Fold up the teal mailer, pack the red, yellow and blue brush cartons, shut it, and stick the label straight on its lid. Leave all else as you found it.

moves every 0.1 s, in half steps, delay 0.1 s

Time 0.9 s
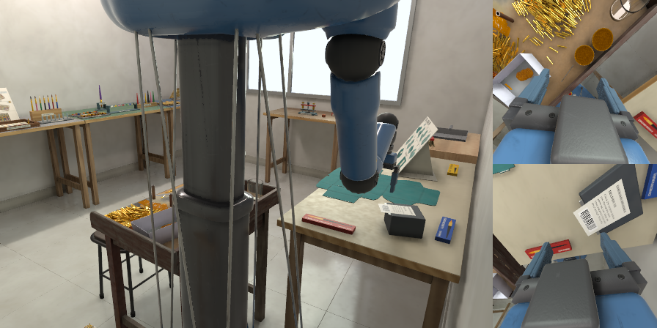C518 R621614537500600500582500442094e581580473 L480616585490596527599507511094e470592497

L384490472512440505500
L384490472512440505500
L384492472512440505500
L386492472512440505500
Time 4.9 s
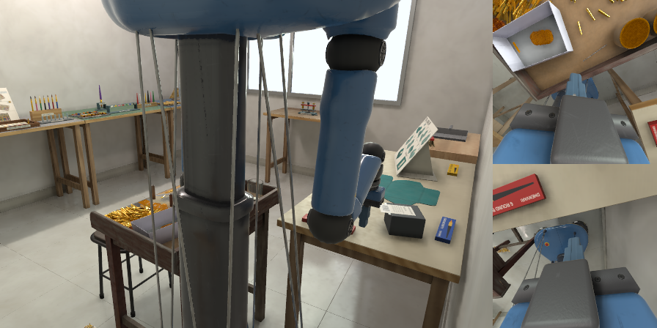C518 R596628493505600507581500442000e551591424 L475626562488599506598511514000e468590483

L610508477495570490500
L610508475497570490500
L610508475499568488500
L610508477501562488500
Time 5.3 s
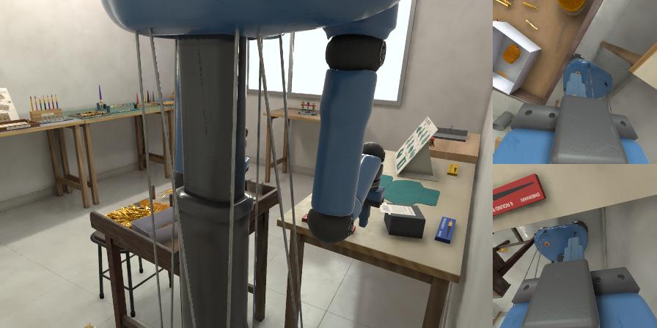C518 R596628493505600507581500442000e551591424 L498627556498600507592504462000e463590484

L604506477501550490500
L565504486501528492500
L524500496
hold
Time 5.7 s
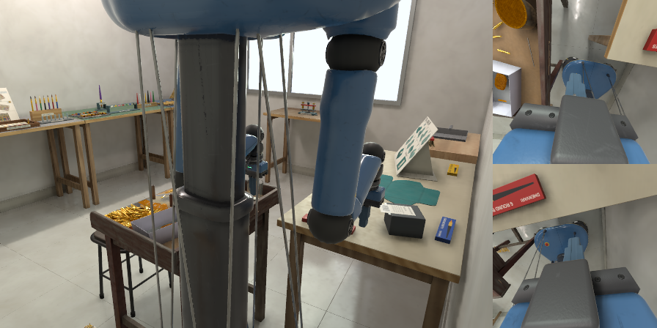C518 R596628493505600507581500442000e551591424 L513628553505600507581500441000e462591488

hold
B499500500
B492500500
B478500500
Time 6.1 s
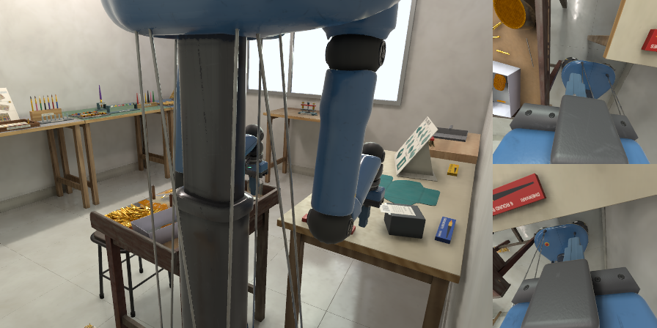C518 R596628492505600507581500442000e550591423 L512628552505600507581500442000e461591487

L498498498500500500500 B463500500
L493496491 B452499501
B445499501
B443499500
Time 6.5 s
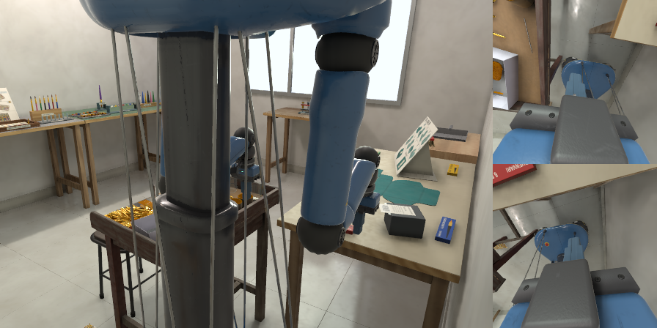C518 R584628476505600507581500442000e539591408 L501628536505600507581500442000e450591471

B448500500
B457500500
B469500500
B484499500
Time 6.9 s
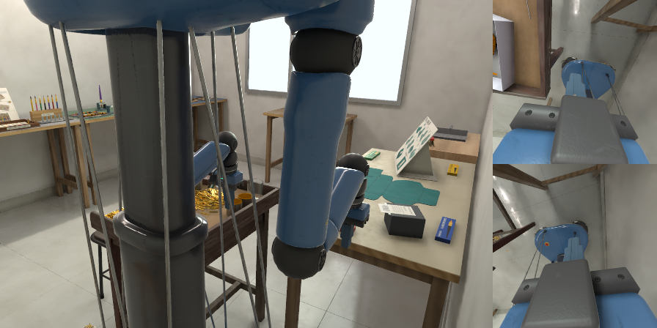C518 R572628459505600507581500442000e527591391 L489628519505600508581500442000e439591454

B495502501
B497509500
B491518500
B485526500
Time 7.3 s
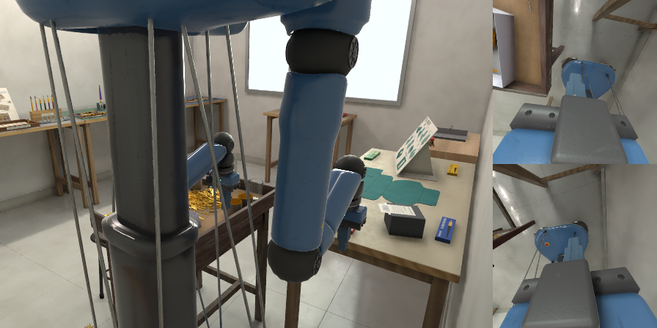C518 R569629460504600507581501442000e523591391 L486628520504600507581501442000e434591454

B480533500
B477537499
B477537500
B480534500
